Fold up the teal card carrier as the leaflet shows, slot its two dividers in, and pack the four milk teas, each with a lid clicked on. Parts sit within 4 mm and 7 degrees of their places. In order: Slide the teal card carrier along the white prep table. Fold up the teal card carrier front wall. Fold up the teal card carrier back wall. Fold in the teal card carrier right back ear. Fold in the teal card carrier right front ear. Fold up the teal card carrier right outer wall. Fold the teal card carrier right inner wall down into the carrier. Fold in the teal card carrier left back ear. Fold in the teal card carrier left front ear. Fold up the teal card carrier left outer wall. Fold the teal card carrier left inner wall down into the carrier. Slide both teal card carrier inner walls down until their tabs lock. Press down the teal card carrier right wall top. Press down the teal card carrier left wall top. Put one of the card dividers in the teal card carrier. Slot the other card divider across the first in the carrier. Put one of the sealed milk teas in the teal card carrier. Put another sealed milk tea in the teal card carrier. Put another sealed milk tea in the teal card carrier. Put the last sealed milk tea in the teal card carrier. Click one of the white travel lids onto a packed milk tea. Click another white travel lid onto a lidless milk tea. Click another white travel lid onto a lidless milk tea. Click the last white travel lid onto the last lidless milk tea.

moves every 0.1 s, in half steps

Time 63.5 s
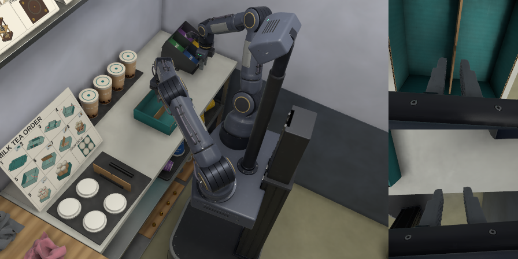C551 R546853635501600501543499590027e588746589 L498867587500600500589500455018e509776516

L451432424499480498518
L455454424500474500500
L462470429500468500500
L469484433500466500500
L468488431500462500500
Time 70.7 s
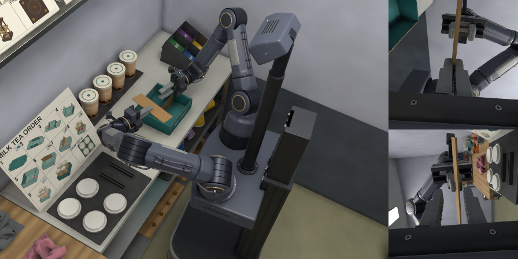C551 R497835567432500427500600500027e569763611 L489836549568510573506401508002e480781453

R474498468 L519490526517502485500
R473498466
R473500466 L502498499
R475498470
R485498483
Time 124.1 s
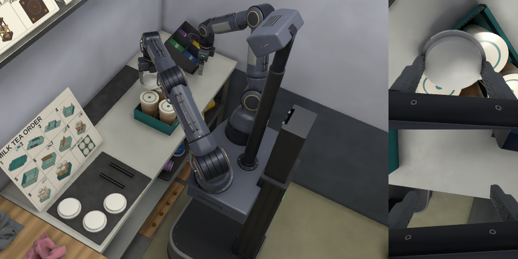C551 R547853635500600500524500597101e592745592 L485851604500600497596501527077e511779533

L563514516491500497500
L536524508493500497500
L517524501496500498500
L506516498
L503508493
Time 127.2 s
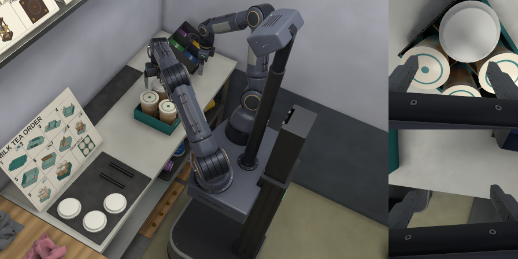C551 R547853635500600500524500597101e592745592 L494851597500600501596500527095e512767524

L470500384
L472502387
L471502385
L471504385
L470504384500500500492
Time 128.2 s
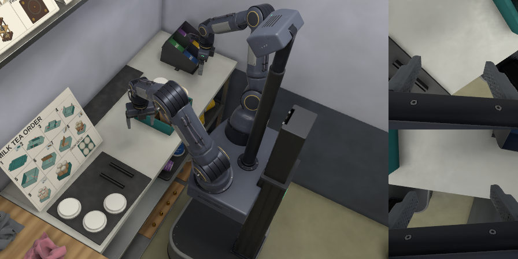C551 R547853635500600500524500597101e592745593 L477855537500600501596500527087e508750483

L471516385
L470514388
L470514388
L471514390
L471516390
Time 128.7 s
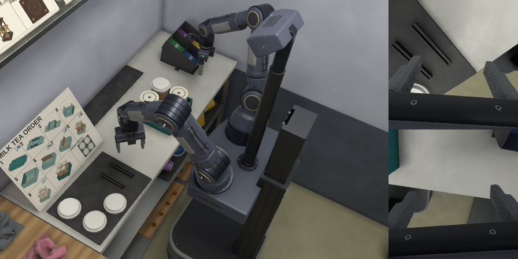C551 R547853635500600500524500597101e592745593 L469859508500600501596500527087e510748467

L471522390
L472526392
L472532392
L472538394
L472544399498500501500
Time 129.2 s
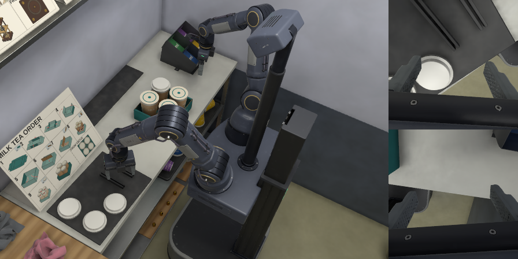C551 R547853635500600500524500597101e592745593 L461867481500600501596499527087e509750458

L473548400
L477546410
L482538428
L490522456
hold
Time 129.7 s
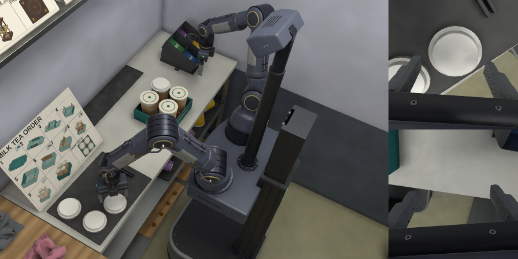C551 R546853635500600500524500597101e592745593 L457877463500600501596500527087e502755453

hold
hold
hold
L506518501
L510536501
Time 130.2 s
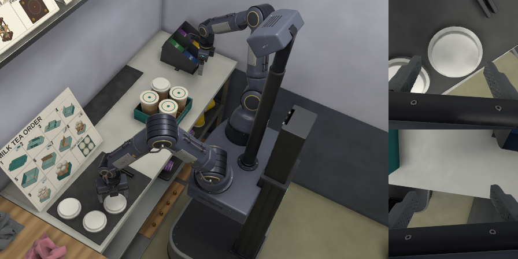C551 R547853635500600500524500597101e592745593 L457878463500600501596500527087e501755453

L509548499499498498500
L504544499
L503528501
L502510499
L502502499
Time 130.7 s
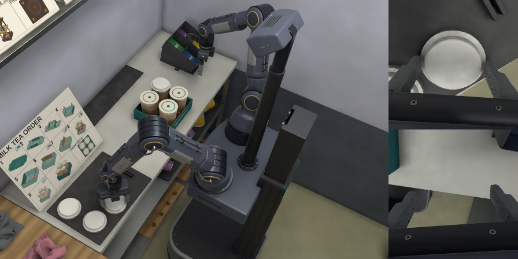C551 R546853635500600500524500597101e592745593 L458887463501600500596499527087e495760454

hold
hold
L502498499499500503484
hold
L503498501500500500500
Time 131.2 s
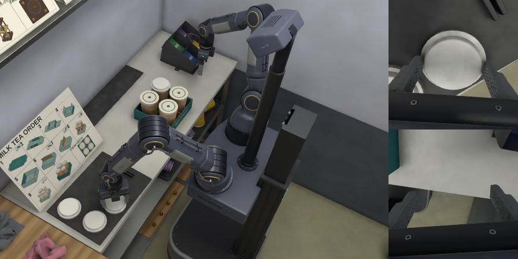C551 R547853635500600500524500597101e592745593 L458887463499600500596501528079e495760455

hold
hold
hold
L502494499
L502468503500500500490
L505438511
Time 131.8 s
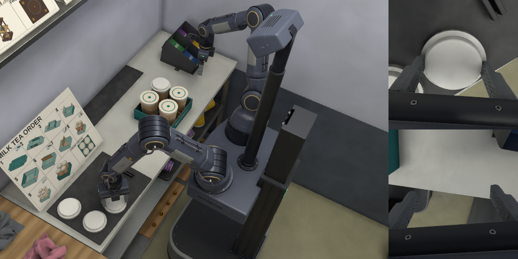C551 R546853635500600500524500597101e592745593 L458886463500600500596500528078e497758454

L512418533
L520412556
L526412574
L529416581
L530426586
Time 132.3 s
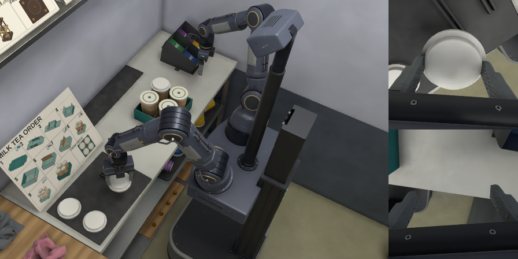C551 R547853635500600500524500597101e592745593 L462865476500600500596501527078e513748455

L530436590
L534448600
L536462603
L537480607
L537490612
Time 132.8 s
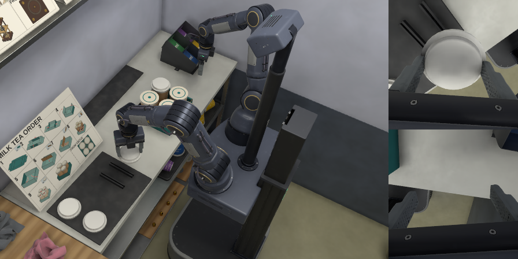C551 R547853635500600500524500597101e592745593 L470852501500600499596500528078e516746460

L536498610
L539498611
L540500612
L538500609
L537500612
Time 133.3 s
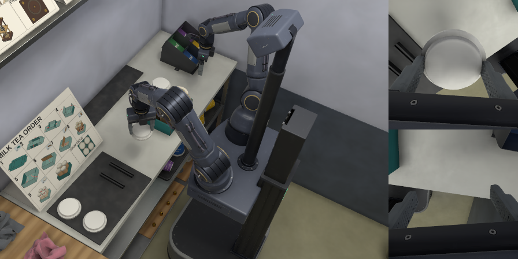C551 R547853635500600500524500597101e592745593 L481851533500600499596500528078e510748476

L537498607
L539498611
L536500610
L538500609
L539500611
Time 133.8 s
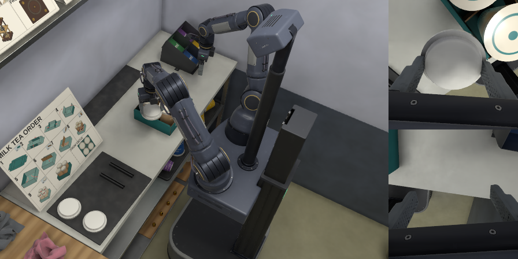C551 R547853635500600500524500597101e592745593 L489851558500600499596500528078e508753496

L538498609
L535498606
L533498602
L529500589
L518500550
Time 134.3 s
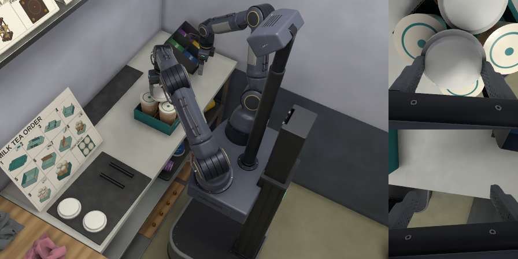C551 R547853635500600500524500597101e592745593 L499851588500600499596500528078e511762517

hold
hold
L499498496
L504498499
L525498505497502499500
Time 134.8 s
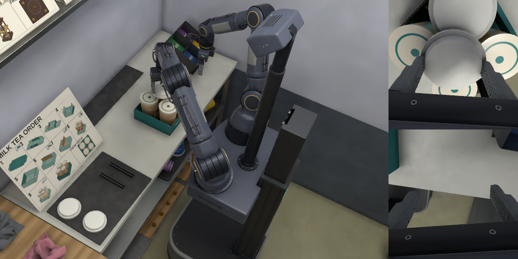C551 R547853635500600500524500597101e592745593 L500851591500600500596500528078e512763519

L551500512494502499500
L575500520491500497500
L582500523489500498500
L565512515491500497500
L539524508493500497500
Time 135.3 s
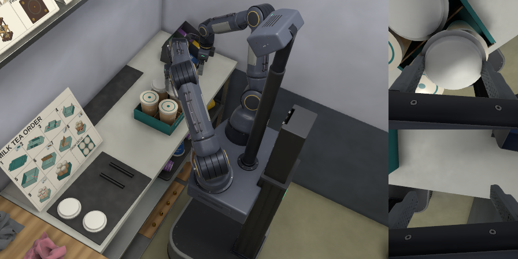C551 R547853635500600500524500597101e592745593 L517852596502600492596500527078e519766527

L514524500496500498500
L505516497
L502508492
L504504488
L503502491506500501500
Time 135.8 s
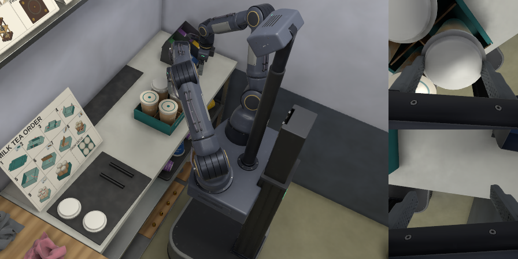C551 R547853635500600500524500597101e592745593 L519857595503599490596500527078e519767529

L501502494511500502500
L499504496515500505500
L501504497512500504500
L502504499508500502500
L500506500
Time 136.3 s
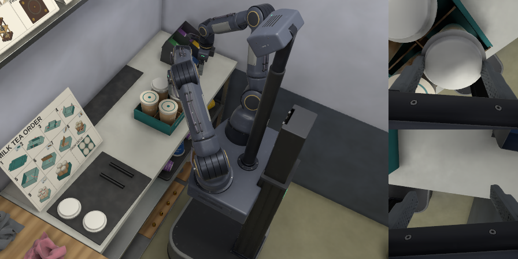C551 R547853635500600500524500597101e592745593 L519858595500600499596500527078e520764525

L499510498
L501514497
L501518497
L499524496500500500500
L499524496
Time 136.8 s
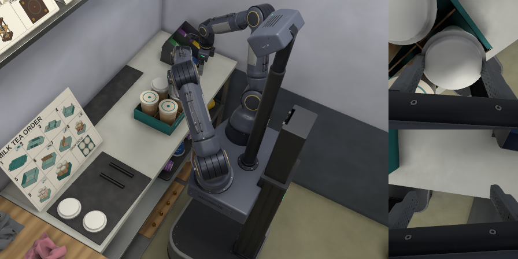C551 R547853635500600500524500597101e591745593 L519858595500600501596500527078e520764525

hold
hold
L499510496500500500510
L499500496500500500517
hold
L501498497
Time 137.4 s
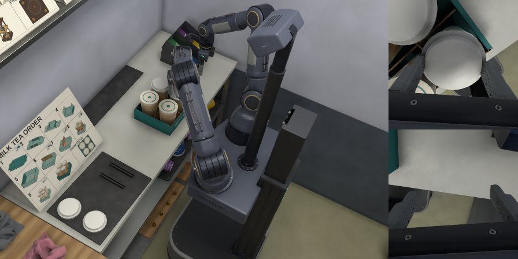C551 R547853635500600500524500597101e592745593 L519858595500600501596500527079e520764525

hold
R502498496
L501498497
L499494496
L497470492
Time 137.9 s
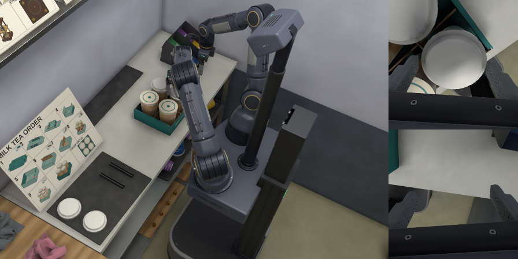C551 R547853635500600500524500597101e592745592 L518858595500600501596500527095e520764525

L494448483
L477456450499500498500
L460482416
L448496398
L448500395
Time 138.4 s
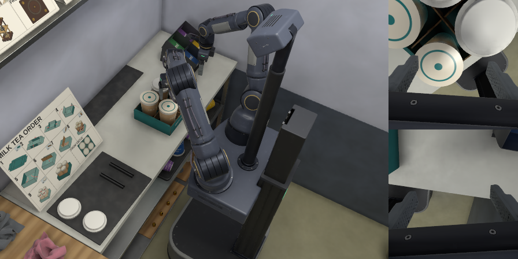C551 R547853635500600500524500597101e592745593 L510851578500600501596499527095e516756511

L447502393
L450502397
L450502397498500501500
L450502397498500501492
L450504397
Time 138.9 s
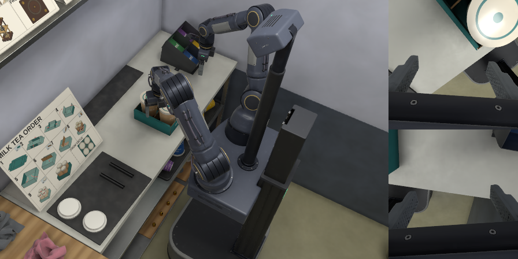C551 R547853635500600500524500597101e592745593 L497852555500600500596500527095e512749491

L448506395
L450510397
L448510395
L449510400
L448510395
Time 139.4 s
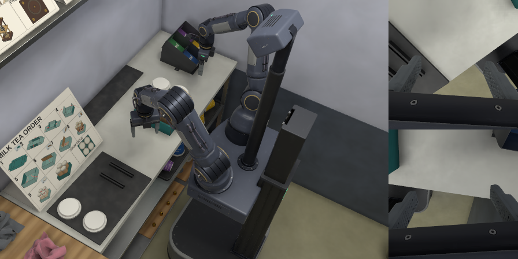C551 R547853635500600500524500597101e592745593 L482854526500600500596500527087e512747473

L451510399
L451510399
L447512396
L448512398
L449510400
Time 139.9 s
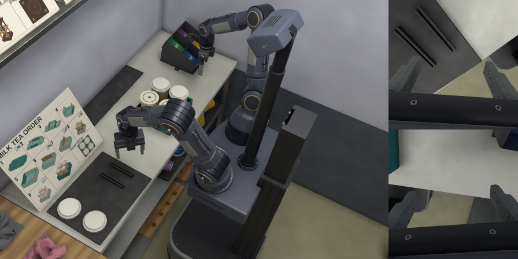C551 R547853635500600500524500597101e592745593 L470857503500600500596500527087e513747462

L450510397
L450510397
L451512399
L449516400
L449524400
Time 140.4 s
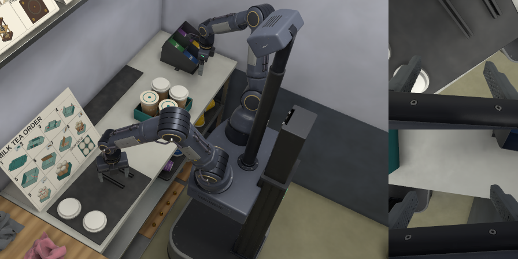C551 R547853635500600500524500597101e592745593 L457861477500600500596500527087e510749455

L450530401
L453536402
L454542408
L454548408
L461546418
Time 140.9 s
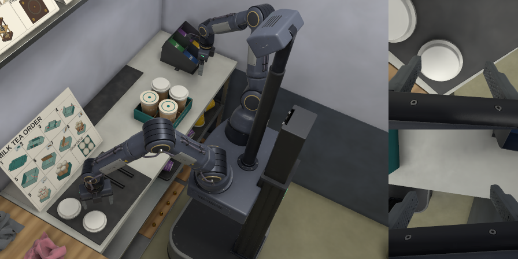C551 R547853635500600500524500597101e592745593 L443872450500600500596499527087e500757450

L470538436
L483520463
L494506487
hold
hold
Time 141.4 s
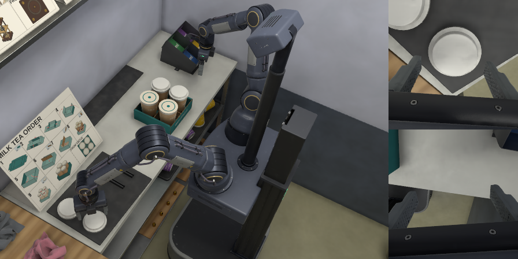C551 R547853635500600500524500597101e592745593 L439876443500600500596500527087e495762447

hold
L506518498
L509538496
L507548496
L503544498
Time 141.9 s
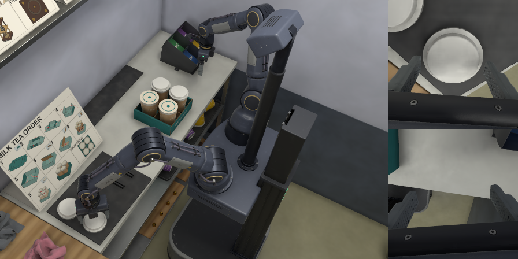C551 R547853635500600500524500597101e592745593 L440884443500600500596500527087e492765447

L502528499
L503514501
hold
hold
L502498499500500500484
hold
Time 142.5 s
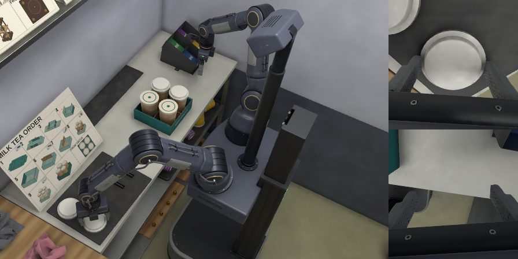C551 R547853635500600500524500597101e592745593 L440887443500600500596500527087e490767447

hold
hold
L501494502
L502468503
L504440509
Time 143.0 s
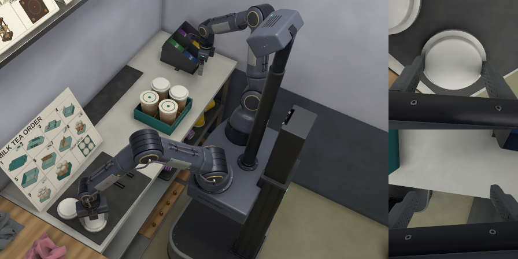C551 R547853635500600500524500597101e592745593 L440886443500600500596500527078e491766447

L509420532501500502490
L513414556
L515416571
L516418580
L519428583
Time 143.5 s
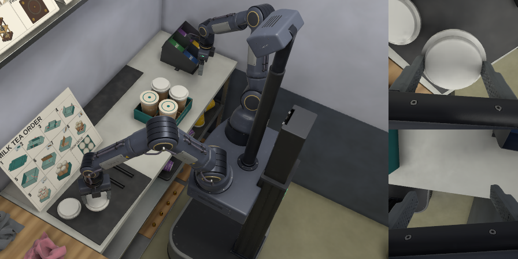C551 R547853635500600500524500597101e592745593 L443866455499600500596501527078e503755452

L518432591
L520446597
L521458606
L523474609
L523488609
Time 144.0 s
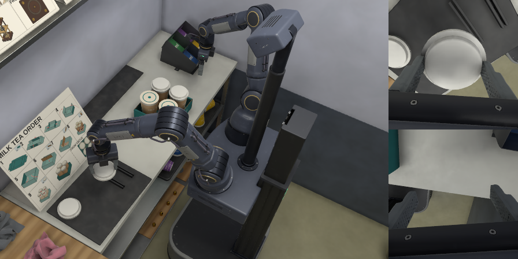C551 R547853635500600500524500597101e592745593 L447852480499600500596501527078e509750457

L522496610
L521498613
L522498610
L524498613
L523498612
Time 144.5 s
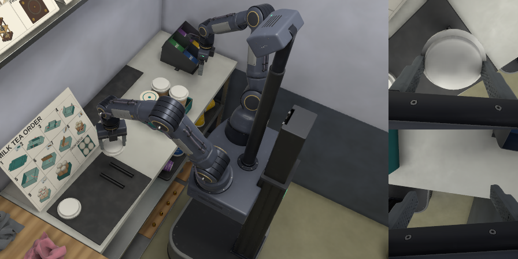C551 R547853635500600500524500597101e592745593 L453851511500600500596500527078e505751468

L523500612
L522498610
L522498610
L523498612
L522500610
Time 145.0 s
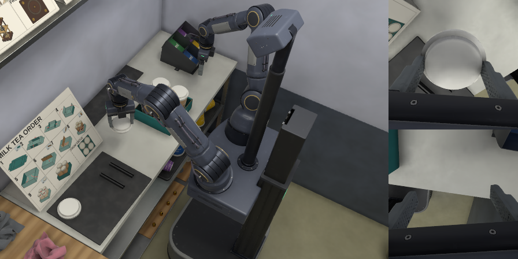C551 R547853635500600500524500597101e592745592 L458851537500600500596500527078e500755485

L522500610
L522498610
L522498607
L522498607
L521500601
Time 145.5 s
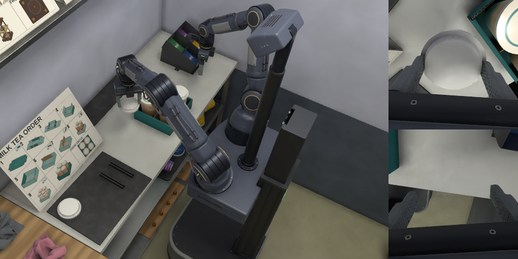C551 R547853635500600500524500597101e592745592 L464851569500600500596500527078e499763505

L516500587
L511498553
L504498517
hold
hold
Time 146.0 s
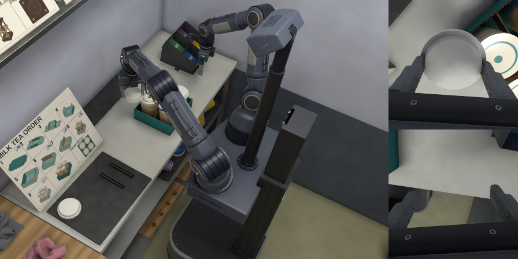C551 R547853635500600500524500597101e592745592 L467851581500600500596500527078e500768514

hold
hold
L499498496
hold
hold
hold
